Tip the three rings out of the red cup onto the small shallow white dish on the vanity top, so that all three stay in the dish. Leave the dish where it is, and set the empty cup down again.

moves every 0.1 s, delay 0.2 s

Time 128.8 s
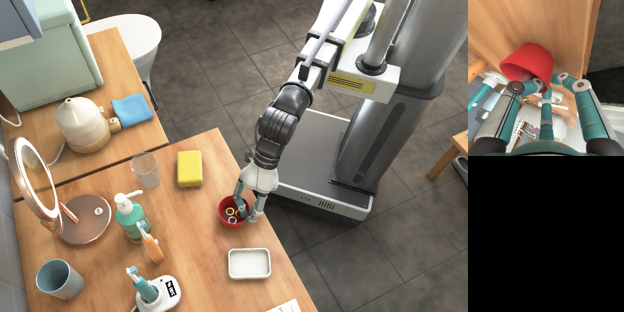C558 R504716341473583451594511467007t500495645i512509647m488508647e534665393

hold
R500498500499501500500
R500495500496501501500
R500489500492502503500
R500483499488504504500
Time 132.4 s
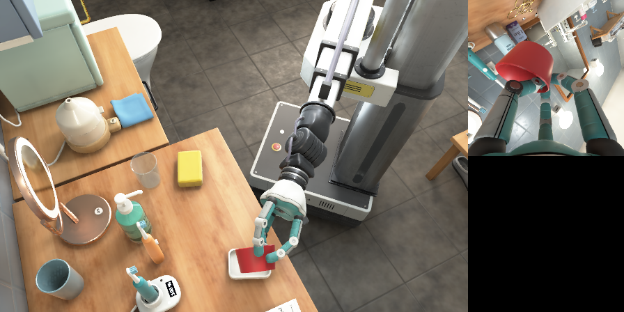C558 R510674303458506409541412475006t500494645i512507647m488506647e546670381

R500526500e500524500
R500526501e500524500
R500526500e500524500
R500526500e500524500
R500525500e500524500
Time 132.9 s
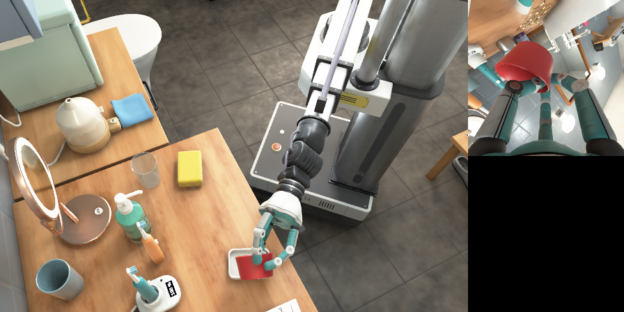C558 R510687303458508409540412474006t500494645i512507647m488506647e546682381

R500522500e500524500
R500515500e500519501
R500507500e500510500
hold
hold
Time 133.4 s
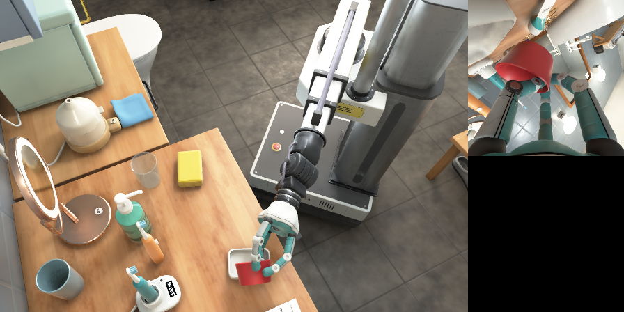C558 R510698303458507409541412475006t500494645i512507647m488506647e546694381

hold
hold
R499500501499500497500
R498500502497500494500
R497500502495501489500
R496500503493501486500
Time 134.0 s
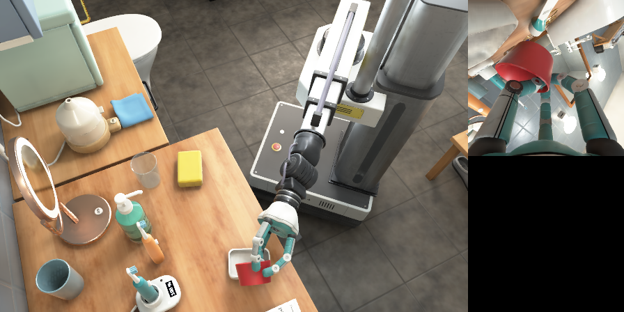C558 R510699303458506409540411476006t500494645i512507647m488506647e546695381

R494500503492501483500
R493501504492501482500
R494502503493501482500
R495502504493501483500
R494502505493501483500
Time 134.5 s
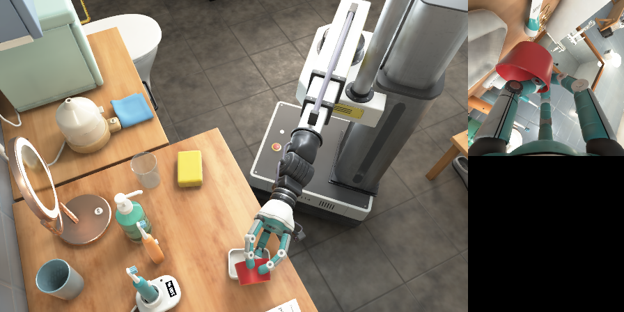C558 R508699304458507409516402486006t500494645i512507647m488506647e544695382

R494502505493502483500
R494502505494502484500
R495502504494501486500
R496502504495501487500
R496502504495501488500
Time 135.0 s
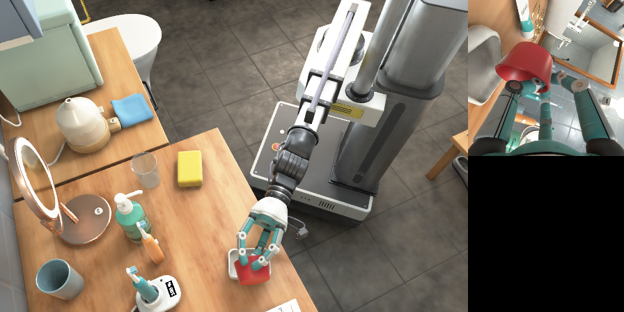C558 R505700306458509410486401497006t500494645i512506647m488506647e542695384

R496502504496501489500
R496501503496501489500
R497501503495501489500
R497501503495501489500
R497502504496501489500
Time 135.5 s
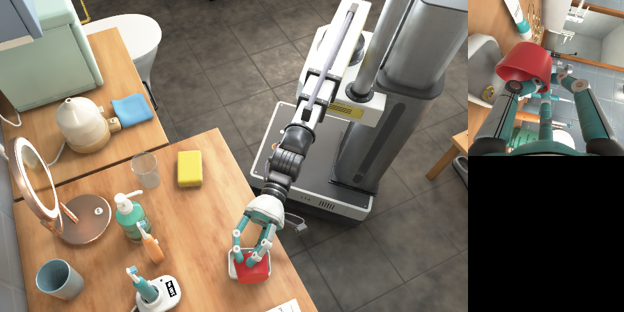C558 R503701308458510410465406505006t500494645i512506647m488506647e540695386

R497502503496501489500
R497502503496502489500
R497502503496502489500
R497502503496502489500
R497502503496501489500
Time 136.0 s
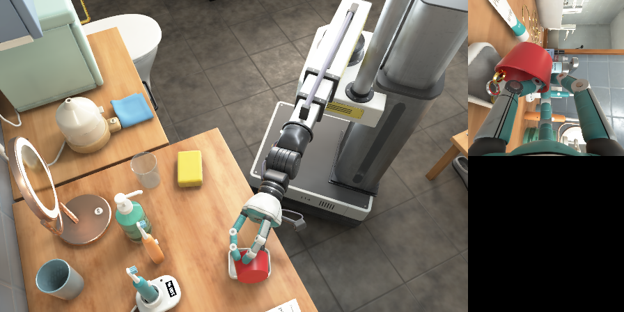C558 R501702309459512410448416513006t500494645i512506647m488506647e538695387

R498502503495501489500
R498501503495501488500
R498501503495502488500
R497500503495502488500
R498501503494502487500
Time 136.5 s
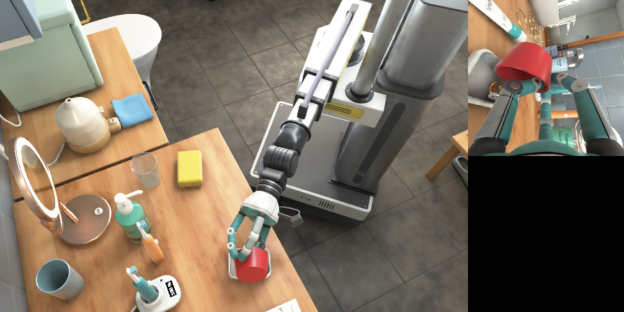C558 R500703311459513410432429521006t500494645i512506647m488506647e537695388

R498501503494502486500
R498501504494502485500
R498502503494502485500
R499502502495502488500
R499501501497502492500
